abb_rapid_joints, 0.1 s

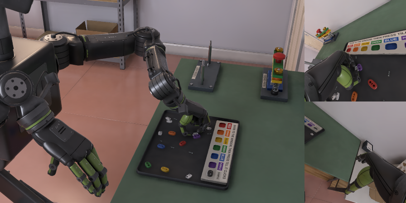R joints 112 72 -74 128 -92 95 -125, 384 -274 211, 0 0 -100, 100 0 0, 96, tips 15 -12 123, 21 106 124, 4 106 125, -13 107 122, -28 104 102. L joints 86 46 -91 110 49 -98 105, 511 238 4, 2 2 -100, -74 -67 -3, 5, tips 18 -32 106, 18 -60 108, 7 -45 63, -10 -43 56, -22 -42 51. Torso joints 250. Base. Camera 745 -843 789, -28 81 -52, 94 33 0
T_ROB_R: MoveAbsJ [112.4,72.2,-73.5,127.8,-92.2,94.7,-125.3], vmax, fine, tool0;
T_ROB_R: g_MoveTo 96.0;
T_ROB_R: Set_thumb [14.9,-12.0,123.1];
T_ROB_R: Set_index [21.1,105.6,124.2];
T_ROB_R: Set_middle [4.0,106.3,125.3];
T_ROB_R: Set_ring [-12.5,106.7,121.6];
T_ROB_R: Set_little [-28.1,104.4,102.2];
T_ROB_L: MoveAbsJ [86.3,45.5,-91.3,110.1,49.0,-98.1,104.7], vmax, fine, tool0;
T_ROB_L: g_MoveTo 5.3;
T_ROB_L: Set_thumb [17.8,-32.3,106.4];
T_ROB_L: Set_index [18.2,-60.3,107.8];
T_ROB_L: Set_middle [6.7,-44.9,62.8];
T_ROB_L: Set_ring [-10.0,-43.1,55.8];
T_ROB_L: Set_little [-21.9,-41.5,50.7];
Set_torso [249.6];
Set_base [0.0,0.0,0.0];

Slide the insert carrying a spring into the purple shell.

T_ROB_L: MoveAbsJ [86.2,45.2,-91.2,109.8,49.0,-98.1,104.7], vmax, fine, tool0;
T_ROB_L: g_MoveTo 0.0;
T_ROB_L: Set_thumb [18.3,-35.7,104.1];
T_ROB_L: Set_index [19.1,-55.3,105.5];
T_ROB_L: Set_middle [6.8,-44.9,62.7];
T_ROB_L: Set_ring [-10.1,-43.3,55.7];
T_ROB_L: Set_little [-21.5,-41.5,50.6];
Set_base [-0.1,-0.1,0.0];
